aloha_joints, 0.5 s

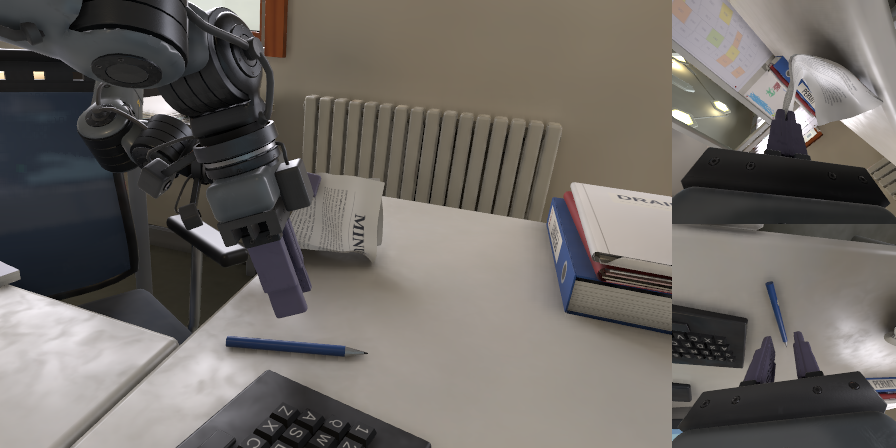R joints 20 26 -44 84 -38 -57 73, 502 -156 62, 35 4 -93, -13 99 0, 28. L joints 8 11 -76 64 67 -6 72, 466 67 94, 99 -3 -13, -6 81 -59, 2. Torso joints 530. Base. Camera 599 -557 291, -14 92 -36, 98 18 7
[0.146, 0.192, -1.328, 1.124, 1.165, -0.107, 1.263, 0.02, 0.344, 0.456, -0.759, 1.462, -0.658, -0.987, 1.280, 0.30, 0.530, 0.000, 0.000, 0.000]

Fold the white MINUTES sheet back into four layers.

[0.130, 0.282, -1.236, 1.237, 0.943, -0.157, 1.550, 0.00, 0.344, 0.456, -0.759, 1.462, -0.658, -0.987, 1.280, 0.30, 0.530, 0.000, 0.000, -0.001]
